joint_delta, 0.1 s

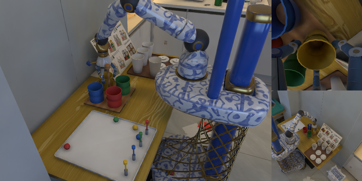R joints -18 54 -25 94 33 39 52, 561 -3 820, 1 -1 -100, 24 -97 1, 83, tips 0 -50 147, 42 24 147, -44 24 147. Torso joints 571. Base. Camera -36 970 1558, 30 -74 -60, -93 -37 -1

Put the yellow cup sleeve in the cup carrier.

R500499500501500500500513t500494500i507504500m494504500
